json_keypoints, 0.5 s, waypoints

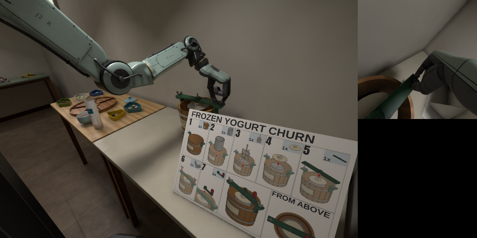R 726 129 213, 1 0 -100, 70 -71 0, 8, tips 16 37 149, 21 75 150, 8 53 89, -13 49 80. Base. Camera 303 -475 505, 30 83 -46, 92 -38 -10
{"arm": {"points": [725.5, 128.9, 333.5, 716.7, 138.7, 213.4, 735.9, 119.0, 213.6], "thumb": [15.8, 37.0, 148.6], "index": [21.1, 74.6, 150.1], "middle": [8.0, 52.8, 89.3], "ring": [-13.4, 48.6, 79.7]}, "base": [0.0, 0.0, 0.000]}

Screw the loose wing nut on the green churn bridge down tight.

{"arm": {"points": [725.9, 129.0, 334.7, 722.8, 138.0, 214.7, 729.5, 119.2, 214.8], "thumb": [24.7, 41.7, 148.7], "index": [20.4, 73.3, 149.6], "middle": [8.0, 52.7, 89.3], "ring": [-13.4, 48.7, 79.9]}, "base": [-0.1, 0.0, 0.001]}
